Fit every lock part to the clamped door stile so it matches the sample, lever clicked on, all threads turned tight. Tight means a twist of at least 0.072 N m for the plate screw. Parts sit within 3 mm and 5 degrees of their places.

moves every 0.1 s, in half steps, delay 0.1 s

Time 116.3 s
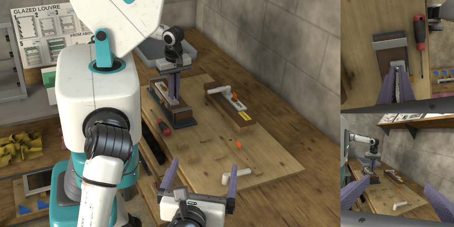C534 R520658428524507597597495476128e451703380 L504710588502600506407504462008e440643626

hold
L500500500
L500506500
L500510500
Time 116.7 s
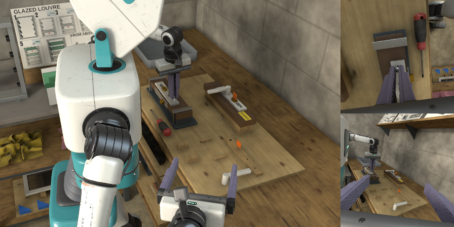C534 R520658428524507597597495476128e451703380 L504709588503600508407506463008e440643626

L502510501
L500500500
hold
hold
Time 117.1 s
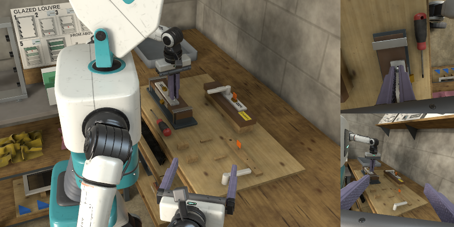C534 R520658428524507597597495476128e451704380 L504710588503600508407506463008e440643626

hold
hold
hold
L500500500498500503500
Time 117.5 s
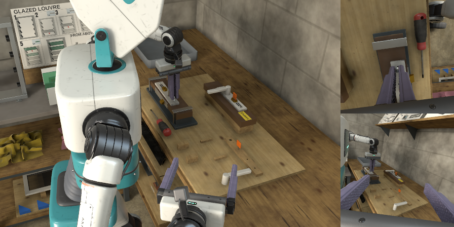C534 R520658428524507597597495476128e451704380 L504710588503600508407506463008e440643626

L501498498490500507500
L500496497487502508500
hold
L500500500
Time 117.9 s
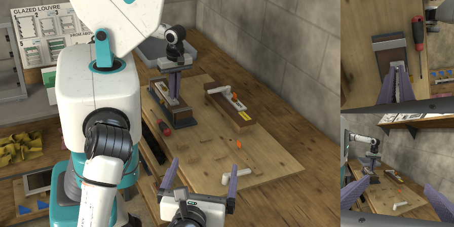C534 R520658428524507597597495476128e451703380 L504709588499600501407499463008e440643626

L500506500
L500510500
L502510501
L502508501
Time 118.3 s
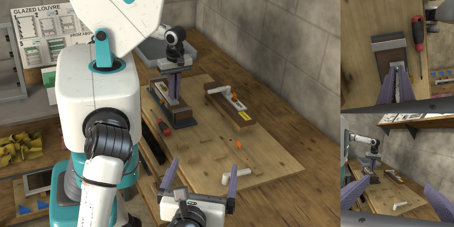C534 R520658428524507597597495476128e451703380 L504711588499600501407499463008e440643626

L502508501
L502508501
L502508501498500499500
L502508501
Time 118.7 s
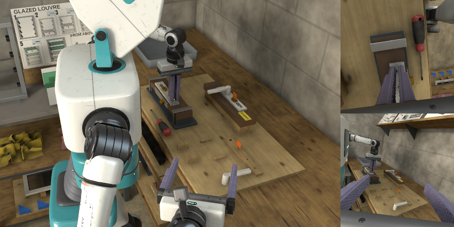C534 R520658428524507597597495476128e451703380 L504713588499600501407499463008e440643626

L502508501500498497500
hold
hold
hold
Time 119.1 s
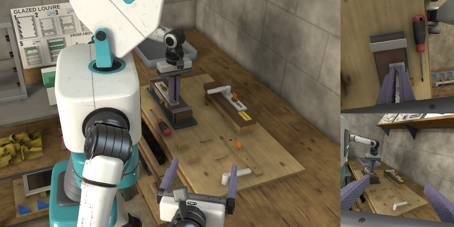C534 R520658428524507597597495476128e451703380 L504713588500600501407500462008e439644626

L502502501500544500500
L502502501500588500500
L502502501500600500500
L502502501500602500500
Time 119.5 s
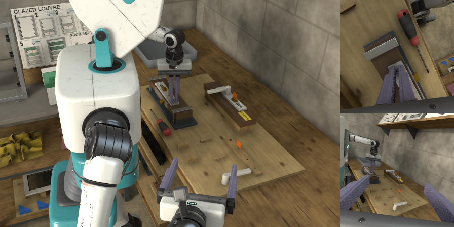C534 R520658428524507597597495476128e451704380 L504713588500600500401500513008e439644626

L502502501500602500500
L502502501500602500500
L502502501502602501500
L502502501502602501500
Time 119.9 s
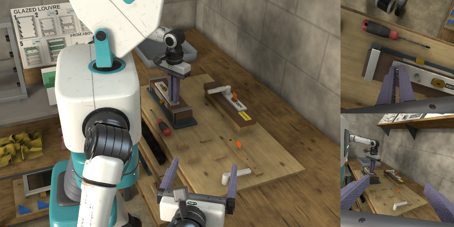C534 R520658428524507597597495476128e451704380 L504713588500600500439500579008e439644626

Re500500500 L502502501500602500500e500494500
L502502501500602500500
L502500501500602500500
L502500501500602500500
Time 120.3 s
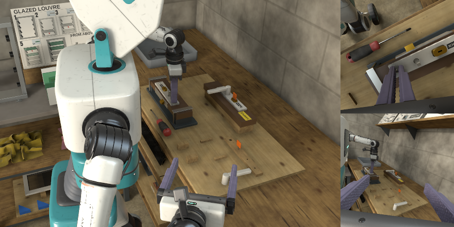C534 R520658428524507597597495476128e451704380 L504713588500600500512500599008e439644626

L502500501500602500500
L502500501500602500500
L502500501500602500500
L502500501500602500500
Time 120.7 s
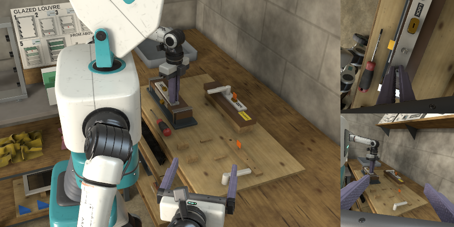C534 R520658428524507597597495476128e451704380 L504714588500600500579500561008e439644626

L502500501500600500500
L502500501500600500500
L502500501501602498500
Re500500500 L502500501501602498500e500494500
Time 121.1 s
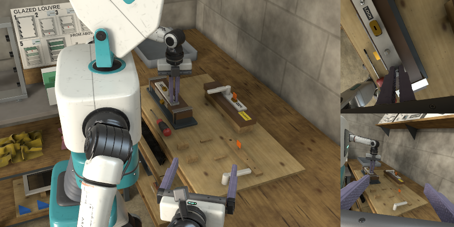C534 R520658428524507597597495476128e451703380 L504714588500600500598500478008e439645626

L502500501502600501500
L502500501502600501500
L502500501500602500500
L502500501500602500500
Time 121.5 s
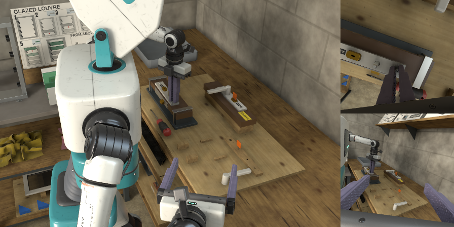C534 R520658428524507597597495476128e451704380 L504714588500600501562501422008e439644626

L502500501500600500500
L500500500500600500500
L499500502500602500500
L500500503500594500510
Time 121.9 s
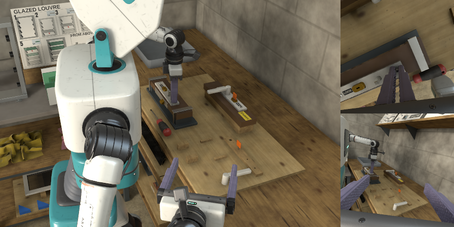C534 R520658428524507597597495476128e451703380 L504714588500600500489500401008e439644626

L500500503500558500507
hold
hold
L500500500
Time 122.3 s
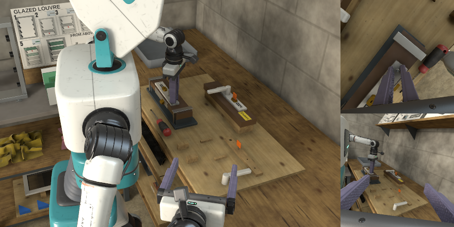C534 R520658428524507597597495476128e451703380 L504714589500600500464500407015e439645626

hold
hold
hold
L500500500500454500500
Re500500500 L500500500500408500500e502492501
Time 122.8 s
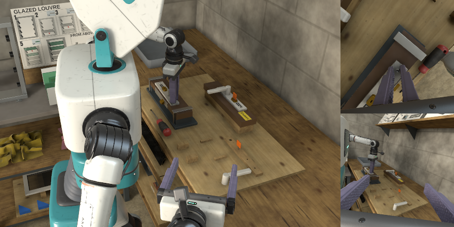C534 R520658428524507597597495476128e451704380 L504714588500600500488500401015e439645626

L500500500500394500500
L500498500500394500500
L498500499500392500500
L500500500501392498500
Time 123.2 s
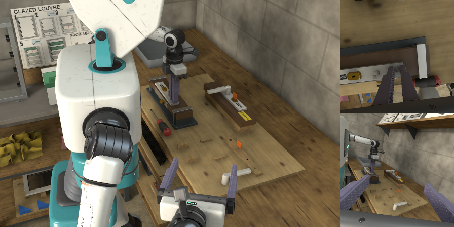C534 R520658428524507597597495476128e451703380 L504713588500600500557501418015e439644626

L500500500501392498500
L500500500500392500500
L500500500500392500500
L500500500500392500500
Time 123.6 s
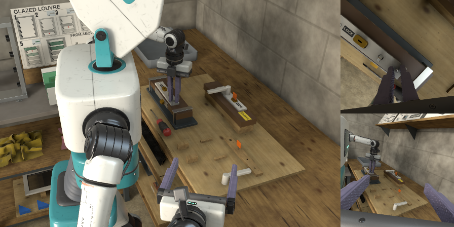C534 R520658428524507597597495476128e451704380 L504713588500600501599500487015e439644626

L500500500498394499500
L500500500500394500500
L500500500500392500500e500494500
L500500500501392498500
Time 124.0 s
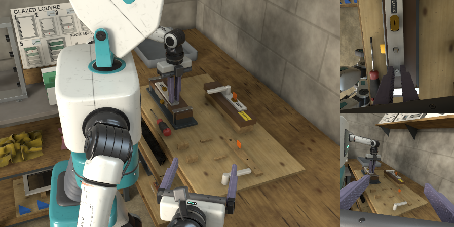C534 R520658428524507597597495476128e450703380 L504713588500600500577500564015e439644626

L500500500501392498500
L500500500500392500500
L500500500500392500500
L500500500498392499500
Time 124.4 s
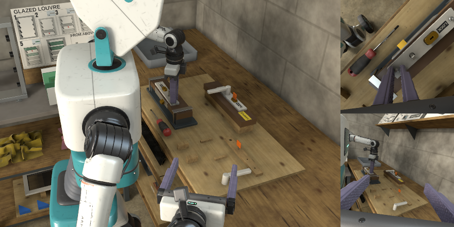C534 R520658428524507597597495476128e450703380 L504713588500600501504499600015e439644626

L500500500498394499500
L500500500500394500500
L500500500500392500500
L500500500500392500500
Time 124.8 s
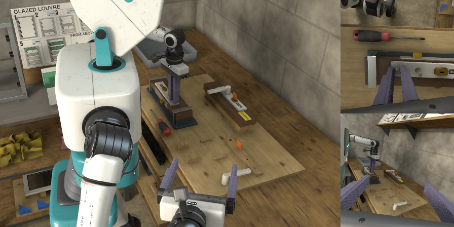C534 R520658428524507597597495476128e450703380 L504713588500600501430499571015e439644626

Re501500498 L500500500500392500500e500494500
L500500500501392498500
L500500500501392498500
L498502499498392499500
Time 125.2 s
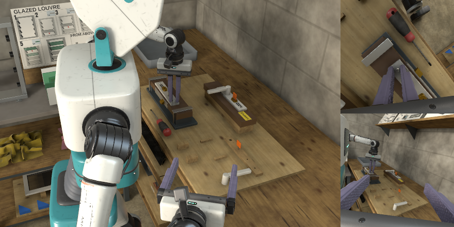C534 R520658428524507597597495476128e450703380 L504714588500600501401500485015e439644626

L500500500498392499500
L500500500500400500500
L500500500500440500500
L502500501500480500500
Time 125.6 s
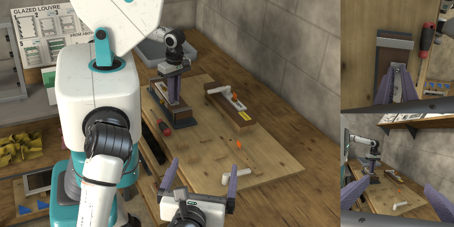C534 R520658428524507597597495476128e450703380 L504714588500600500425500434015e439644626

hold
L500500500500500500485
hold
hold
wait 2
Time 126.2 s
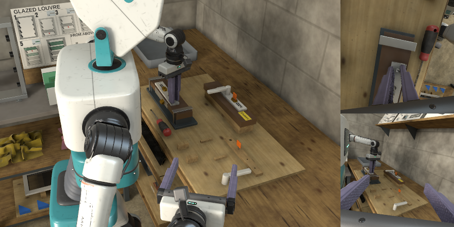C534 R520658428524507597597495476128e450703380 L504714588499600500426500433008e439644626

hold
L502500501501508498500
L502500501501546498500
L502500501500586500500
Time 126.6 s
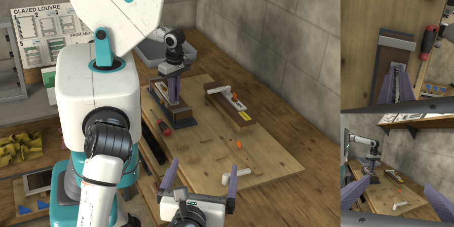C534 R520658428524507597597495476128e450703380 L504714588500600501421500439008e439644626

L502500501500604500500
Re501500498 L502500501500608500500e500494500
L502500501502608501500
L502500501502608501500
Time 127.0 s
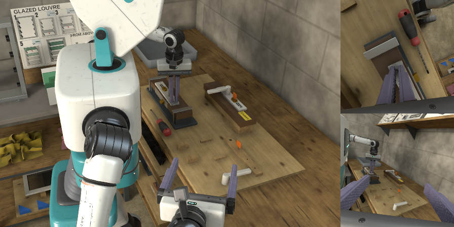C534 R520658428524507597597495476128e450703380 L504714588500600500401500513008e439644626

L500500500500608500500
L500500500500606500500
L500500500502606501500
L500500500502608501500
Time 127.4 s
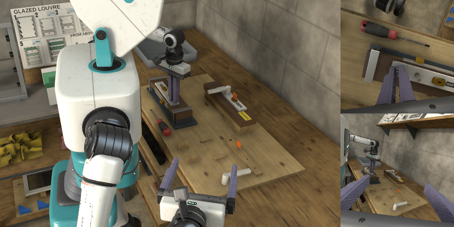C534 R520658428524507597597495476128e450703380 L504714588500600501451500587008e439644626

L499500502502608501500
L499500502500608500500
L499500502500608503500
Re501500498 L500500503502606501500e504494501
